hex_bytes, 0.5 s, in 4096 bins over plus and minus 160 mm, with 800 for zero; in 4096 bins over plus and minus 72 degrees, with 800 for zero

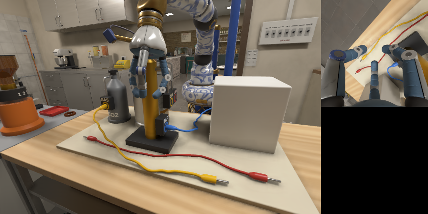R -40 91 356, -11 95 -28, 11 29 95, 37, tips 0 -27 147, 23 13 147, -23 13 147. Base. Camera 1114, -1 34 94, 100 4 0

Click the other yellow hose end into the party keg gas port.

8047FB802800800800BD48008008008008008008008008007D9D0E7F6
